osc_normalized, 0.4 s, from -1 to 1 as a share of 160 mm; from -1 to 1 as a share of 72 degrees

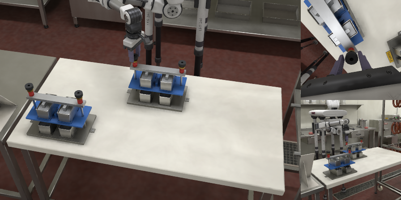R 648 -102 1032, 0 0 -100, 94 -33 0, 43. Base. Camera 2047 301 2140, -70 -17 -69, -22 98 -1

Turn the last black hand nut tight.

[0.005, 0.001, 0.001, 0.005, 0.007, 0.665, 0.23, 0.000, 0.000, 0.000]
